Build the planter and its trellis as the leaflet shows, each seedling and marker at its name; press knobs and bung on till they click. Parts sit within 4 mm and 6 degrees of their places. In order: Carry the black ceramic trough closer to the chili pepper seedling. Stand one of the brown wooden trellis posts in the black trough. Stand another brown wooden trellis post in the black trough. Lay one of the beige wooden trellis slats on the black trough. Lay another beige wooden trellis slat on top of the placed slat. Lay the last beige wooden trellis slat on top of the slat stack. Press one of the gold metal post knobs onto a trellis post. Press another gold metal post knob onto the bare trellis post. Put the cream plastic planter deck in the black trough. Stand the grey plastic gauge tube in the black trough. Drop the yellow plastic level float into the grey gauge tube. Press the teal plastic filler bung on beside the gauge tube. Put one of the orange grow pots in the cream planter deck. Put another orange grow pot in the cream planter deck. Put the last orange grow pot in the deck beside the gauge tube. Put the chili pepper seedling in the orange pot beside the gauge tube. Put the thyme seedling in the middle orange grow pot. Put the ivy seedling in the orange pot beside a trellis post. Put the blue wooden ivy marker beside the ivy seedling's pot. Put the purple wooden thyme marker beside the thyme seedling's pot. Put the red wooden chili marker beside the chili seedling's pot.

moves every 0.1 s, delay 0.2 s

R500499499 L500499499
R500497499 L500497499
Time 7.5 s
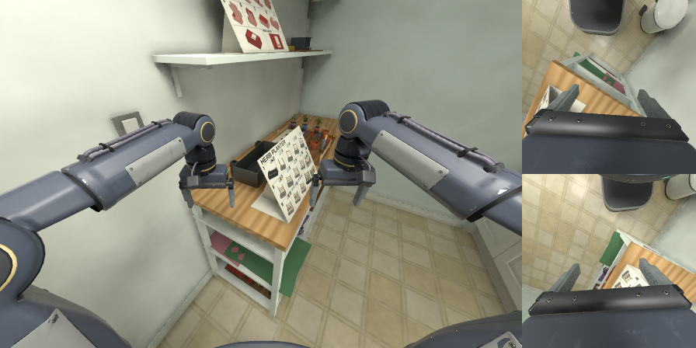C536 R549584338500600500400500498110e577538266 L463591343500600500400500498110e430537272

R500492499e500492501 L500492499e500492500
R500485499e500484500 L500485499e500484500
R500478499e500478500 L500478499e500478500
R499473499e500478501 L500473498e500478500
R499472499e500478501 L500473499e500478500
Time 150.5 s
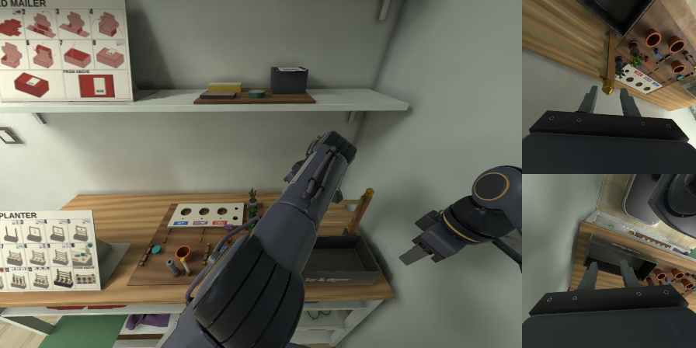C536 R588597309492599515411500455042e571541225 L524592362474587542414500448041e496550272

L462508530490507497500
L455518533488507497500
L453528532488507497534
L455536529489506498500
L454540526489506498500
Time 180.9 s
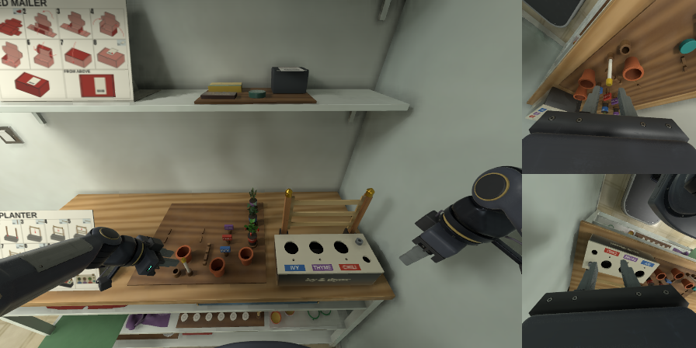C536 R588597309493599515411500455042e572541225 L426640329535586536428500570033e421538251

hold
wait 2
L502500500
hold
hold
L500500499
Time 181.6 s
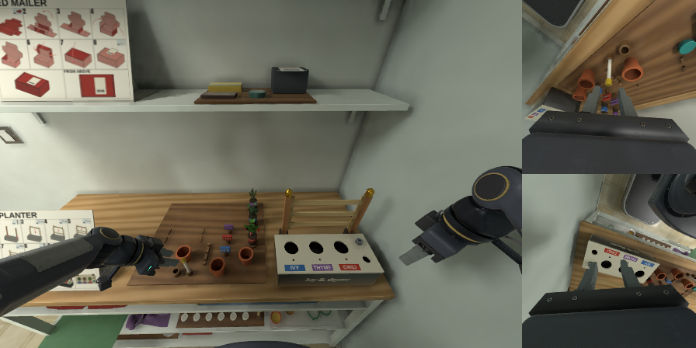C536 R588597309493599515411500455042e572541225 L427640329535587536428500570033e421538251

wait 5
L504508503
L507516506
L509521508
L508520508
L507516506
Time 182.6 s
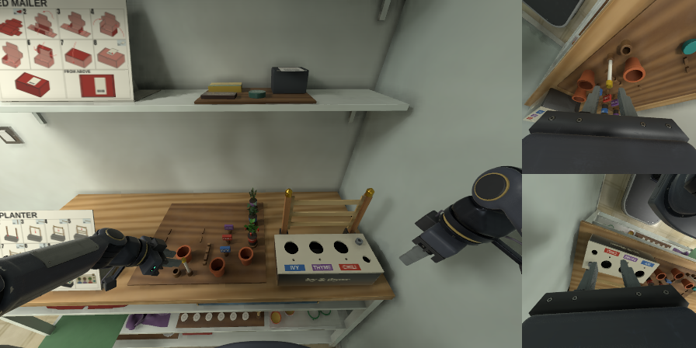C536 R588597309493599515411500455042e572541225 L428643330535587536428500570033e420538255

L505512504
L503505502
hold
hold
hold
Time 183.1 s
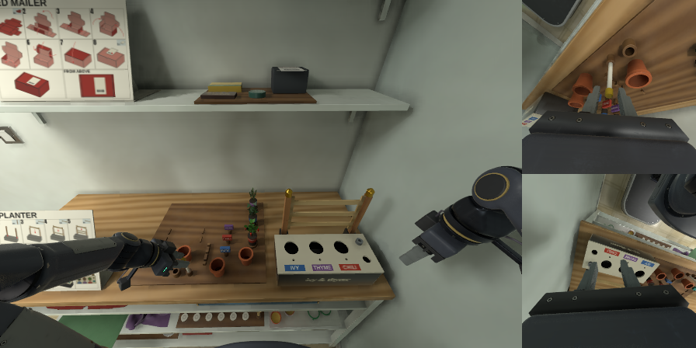C536 R588597309493599515411500455042e572541224 L431651333535587536428500569033e419539264

L500500499500500500467
hold
hold
hold
hold
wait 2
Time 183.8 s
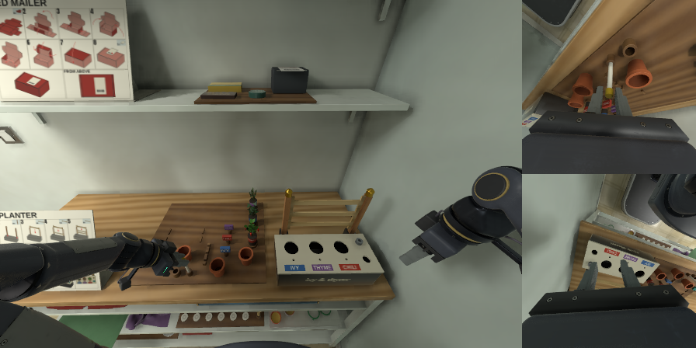C536 R588597309493599515411500455042e572541225 L431651333534587536428500569015e419539264

hold
L500493500
L500482500
L502474500
L505474500500501500500
L515476502499503499500
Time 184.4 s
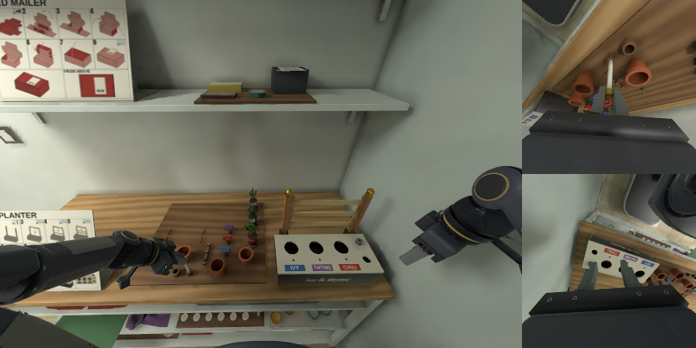C536 R588597309493599515411500455042e572541224 L431648333535587536428500570013e420538261

L529477505498505498500
L543476508498507497500
L552476509498508497500
L558477509497508497500
L563478508496508498500
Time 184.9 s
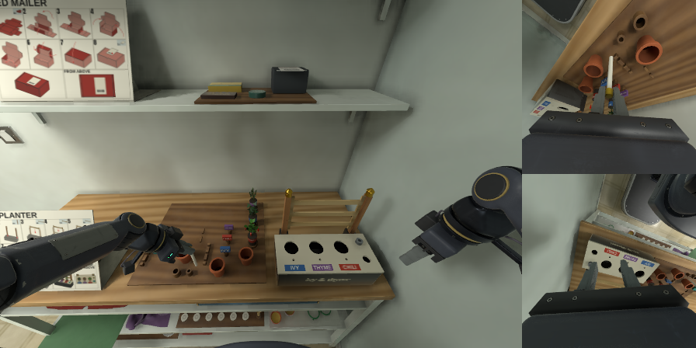C536 R588597309493599515411500455042e572541225 L443635336539587532433503574013e421538254

L566481508496508499500
L567485507497507499500e517497526
L566488506497506499500
L565489504498505500500
L565490503498504501500
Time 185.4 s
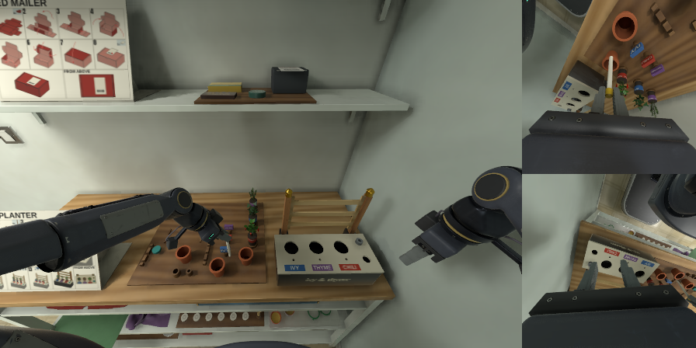C536 R588597309493599515411500455042e571541224 L478625341545587519445510583013e427537267

L566491502499504501500
L565492502499503501500
L565492502500503501500
L565492503500502501500
L562494503501501501500
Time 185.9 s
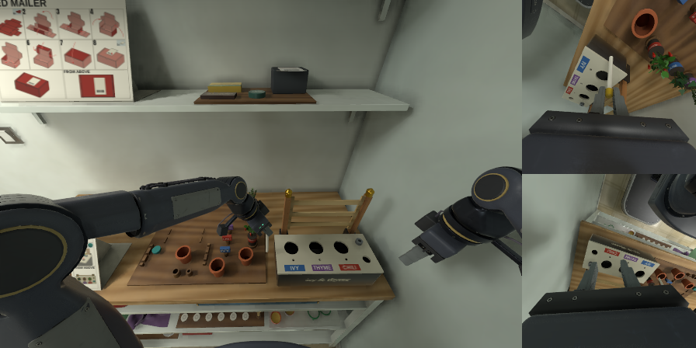C536 R588597309493599515411500455042e571541224 L509620343544589514450512586013e440537278

L560495504502501501500e546509513
L561497504502501501500
L562498505502500501500
L564500507503499501500
L564501507504499500500
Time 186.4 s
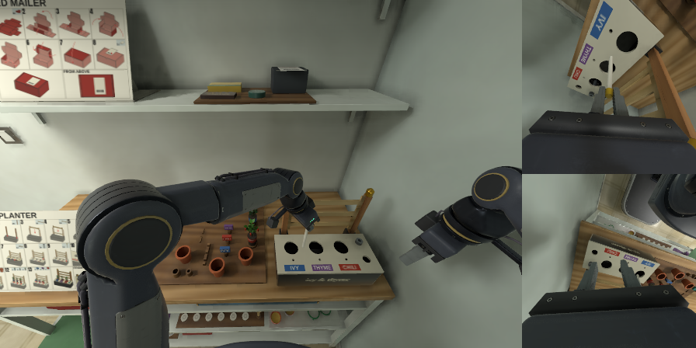C536 R588597309493599515411500455042e571541224 L542618345542590513452509587013e463541287

L565503507504498499500
L558502506505498498500
L551502505505498498500
L543501505504499497500
L535501505504499497500
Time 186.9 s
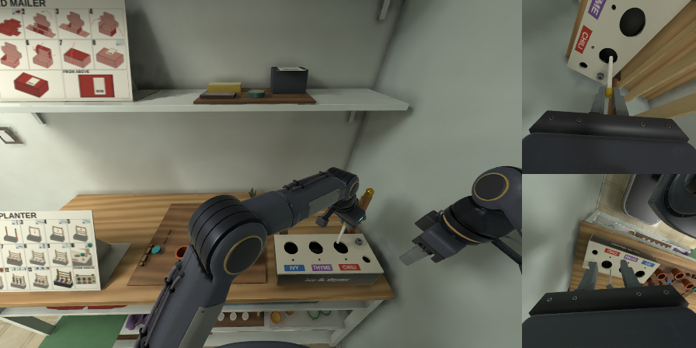C536 R588597309493599515411500455042e571541224 L575619349540590519450504587013e489554292

L528501504504499498500
L522500502503499499500
L514500501502499499500
hold
L500499499
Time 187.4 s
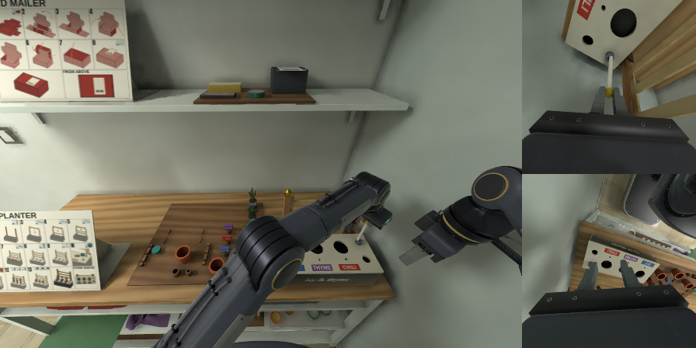C536 R588597309493599515411500455042e571541224 L593620352542587525449500586013e503567293

hold
hold
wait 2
L498499498
L497498498
L498498499
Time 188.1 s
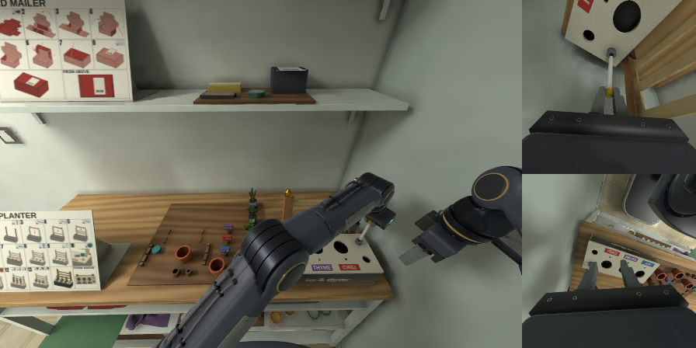C536 R588597309492599515411500455042e571541224 L595620352543587526448500585013e505568293

hold
L499500499
hold
hold
hold
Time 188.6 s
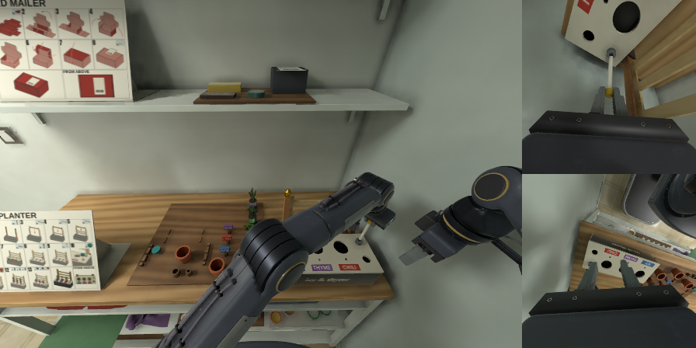C536 R588597309492599515411500455042e571541224 L594620352543587526448500585013e504568293

hold
L499500499
L499503499
L499505499
L499505498
L499505498
L499505499
L498505499
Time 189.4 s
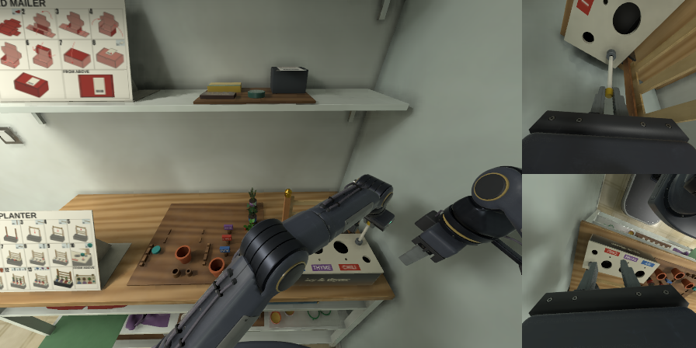C536 R588597309492599515411500455042e571541224 L594622352543587526448500585013e504568293

L498504499
L499502499
hold
hold
hold
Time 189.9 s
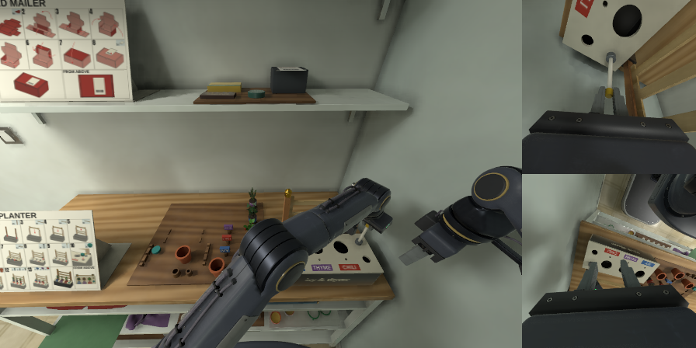C536 R588597309492599515411500455042e571541224 L594624352543587526448500585013e504568293

L499508499
L499518499
L499525499
L499525499
L499526499
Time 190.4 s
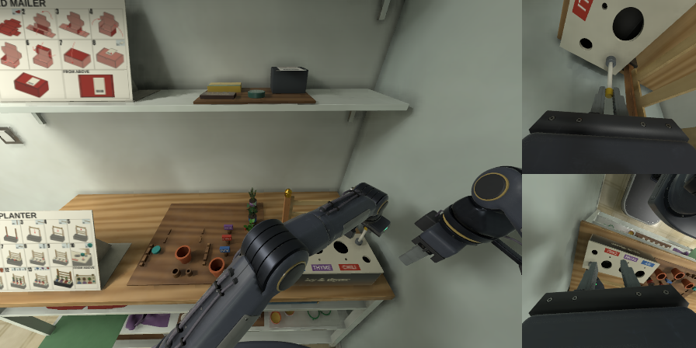C536 R588597309492599515411500455042e571541224 L595630352543587526448500585013e505569293

L499525498
L499521499
L498514499
L498509499
L499507498
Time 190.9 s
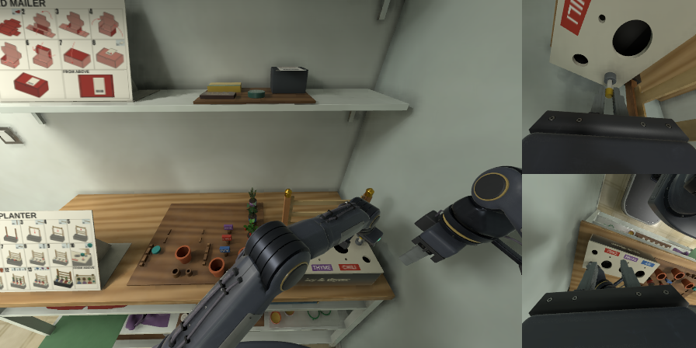C536 R588597309492599515411500455042e571541224 L595642352543587526448500585013e506571294

hold
hold
hold
L499499499500500500520
hold
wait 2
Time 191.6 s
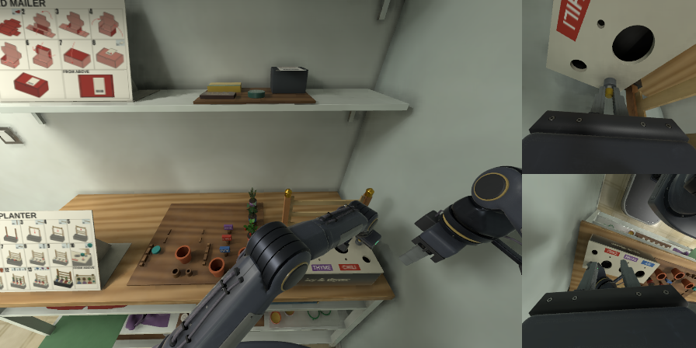C536 R588597309492599515411500455042e571541224 L594645352543587526448500585013e507572295

hold
hold
L496493498
L490484495
L480477491499502501500
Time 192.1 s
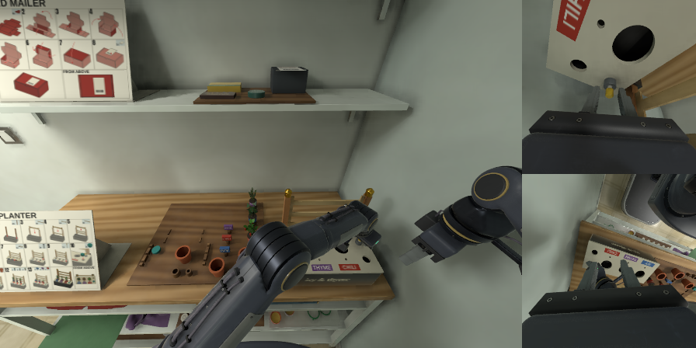C536 R588597309492599515411500455042e571541224 L594645352543587526448500585033e507572295

L468478489498504502500e477471494
L455484489496506504500e469469498
L443488488495509506500
L435491488494511506500
L433495489494511506500
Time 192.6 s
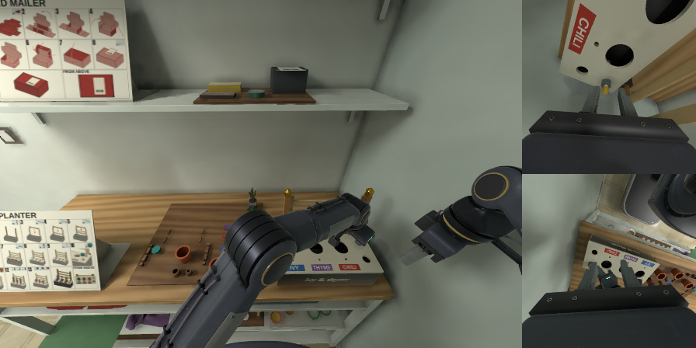C536 R588597309492599515411500455042e571541224 L582636348541588522452501588033e497560292

L433498490494511506500
L434500491495511506500
L434502493495510505500
L434504494495510504500
L434505496496509503517
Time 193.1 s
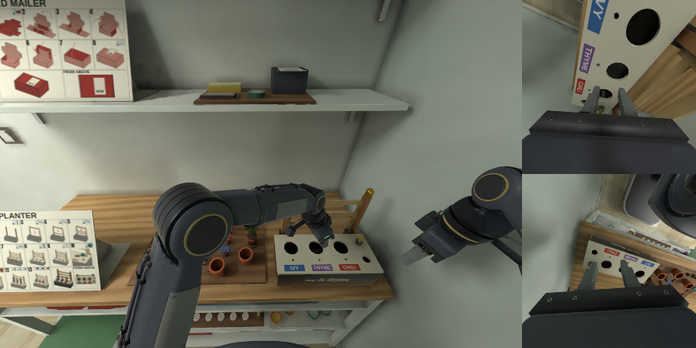C536 R588597309492599515411500455042e571541224 L549634343535594506470505595033e472548295

L433507498496509503500
L434507500496508503500
L434508501496508502500
L433509503497508502500e469499496
L434509505497507501500
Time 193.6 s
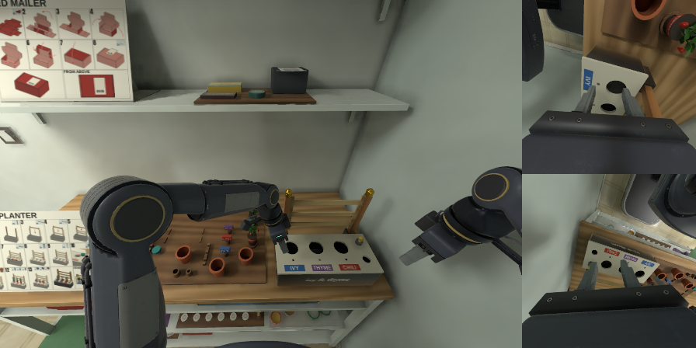C536 R588597309492599515411500455042e571541224 L516637341530595494485511598050e450544295

L434508506497507501500
L434509508498506501500
L435510509499506500500
L434510510499506500500
L435510509500506500500
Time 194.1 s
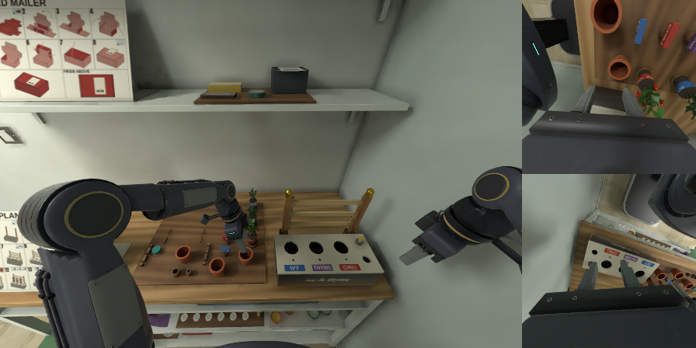C536 R588597309492599515411500455042e571541224 L478643344527595485498516599050e432545293

L436511509501505500500
L435511510502505499500
L436512509502505499500
L436512508503505500500
L435513508503505500500e483512505
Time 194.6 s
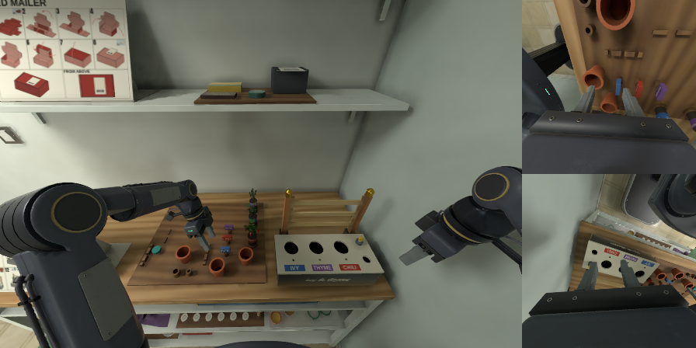C536 R588597309492599515411500455042e571541224 L448648349527595483507515599050e423549294

L435513507504505500500
L437513507505504500500
L436512506505504500500
L440511505505505500500
L446510504505504500500
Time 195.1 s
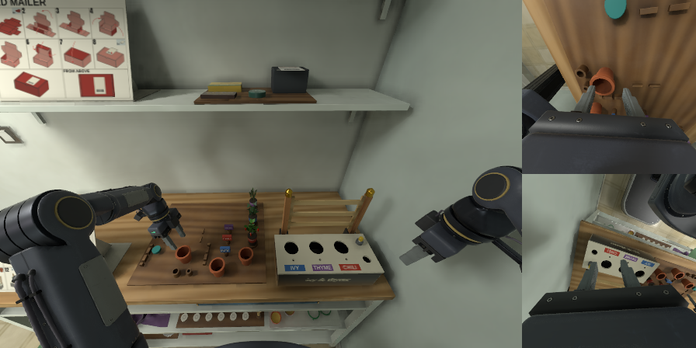C536 R588597309492599515411500455042e572541224 L414654353526596487516509598050e412556296

L453508503505503500500
L465506503504502501500
L476504502503502501500
L486502501
L494500500
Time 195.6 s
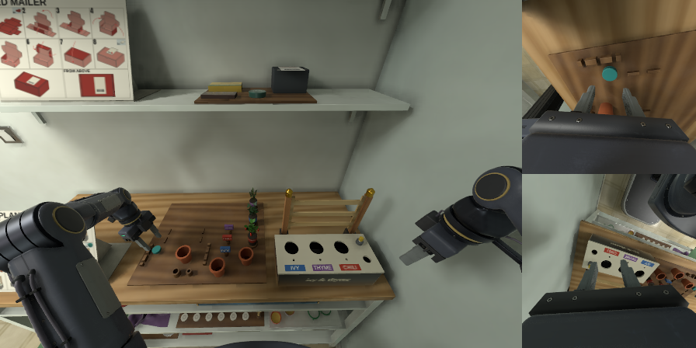C536 R588597309493599515411500455042e572541224 L388659355526596493523501597050e403564298

hold
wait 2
L501499499
L502499499
L502499499
hold
